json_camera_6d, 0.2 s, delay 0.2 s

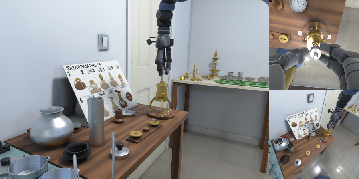R 139 -95 1021, -1 98 21, 45 -18 88, 25, tips 0 -25 176, 15 22 178, -15 23 178. Base. Camera 355, 1 -98 -21
{"arm": {"position": [0.139, -0.095, 1.021], "rotation": [-0.895, -0.098, 0.435, 0.446, -0.183, 0.876], "gripper": 0.025, "thumb": [0.000, -0.025, 0.176], "index": [0.015, 0.022, 0.178], "middle": [-0.015, 0.023, 0.178]}, "base": [0.000, 0.000, 0.000]}

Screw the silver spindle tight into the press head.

{"arm": {"position": [0.139, -0.095, 1.021], "rotation": [-0.945, -0.073, 0.318, 0.326, -0.192, 0.925], "gripper": 0.016, "thumb": [0.000, -0.021, 0.176], "index": [0.015, 0.019, 0.178], "middle": [-0.015, 0.018, 0.178]}, "base": [0.000, 0.000, 0.000]}
